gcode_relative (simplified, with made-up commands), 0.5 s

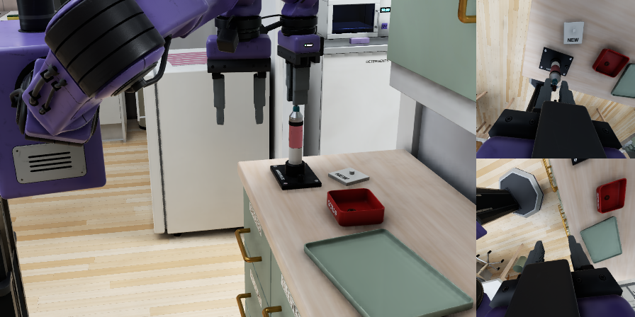R 341 -242 202, 0 0 -100, 96 -27 0, 50. L 509 -72 173, 0 1 -100, 0 -100 -1, 19. Base. Camera 90 -1077 467, 26 89 -36, 96 -29 -2

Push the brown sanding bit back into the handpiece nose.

T2 G91 G1 X-3.0 Y6.2 Z34.4 A0.0 B0.0 C0.0 S50.4
